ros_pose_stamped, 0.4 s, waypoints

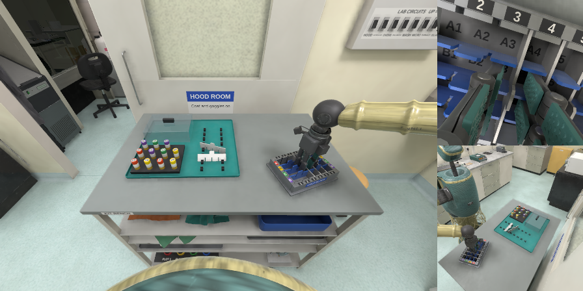R 643 -239 53, 1 -1 -100, 51 -86 1, 24. Head 11 42. Camera 133 15 554, 73 14 -66, 19 -98 0
pose: {position: {x: 0.6429, y: -0.2387, z: 0.0529}, orientation: {x: 0.965, y: 0.263, z: 0.002, w: 0.005}}
gripper: {position: 0.0240}
head: {pan: 0.187, tilt: 0.726}

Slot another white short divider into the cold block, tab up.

pose: {position: {x: 0.6446, y: -0.2296, z: 0.0816}, orientation: {x: 0.964, y: 0.264, z: 0.002, w: 0.002}}
head: {pan: 0.188, tilt: 0.726}
